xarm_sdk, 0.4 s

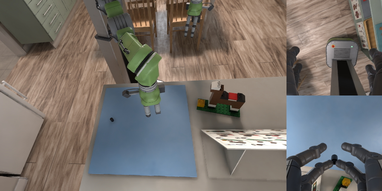R 367 -484 1018, 0 0 -100, -54 84 0, 27, tips 18 -21 147, 18 21 147, -18 10 144, -18 -10 144. L 370 117 987, 0 0 -100, 0 -100 0, 126, tips 18 74 147, 18 -74 147, -18 -74 147, -18 74 147. Base. Camera 526 -744 1565, -33 46 -83, 90 42 -13
right.set_servo_cartesian([366.7, -483.8, 1018.4, -180.0, -0.1, -147.6])
right.set_gripper_position(179)
right.move_thumb(18.5, -21.1, 146.6)
right.move_index(18.4, 21.4, 146.7)
right.move_middle(-18.4, 9.9, 144.3)
right.move_ring(-18.4, -10.1, 144.0)
left.set_servo_cartesian([369.9, 117.5, 987.4, -180.0, 0.0, 0.0])
left.set_gripper_position(850)
left.move_thumb(18.4, 74.0, 146.6)
left.move_index(18.4, -74.1, 146.5)
left.move_middle(-18.4, -74.1, 146.5)
left.move_ring(-18.4, 74.1, 146.5)
base.move(0.0, 0.0, 0.0)

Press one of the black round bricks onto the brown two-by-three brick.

right.set_servo_cartesian([453.9, -484.9, 1062.6, -179.8, -0.1, -152.9])
right.set_gripper_position(180)
right.move_thumb(18.5, -21.5, 146.6)
right.move_index(18.4, 21.5, 146.7)
right.move_middle(-18.4, -5.9, 136.1)
right.move_ring(-18.4, 6.1, 135.8)
left.set_servo_cartesian([369.9, 117.4, 987.2, -180.0, 0.1, 0.0])
base.move(-0.1, 0.0, 0.0)
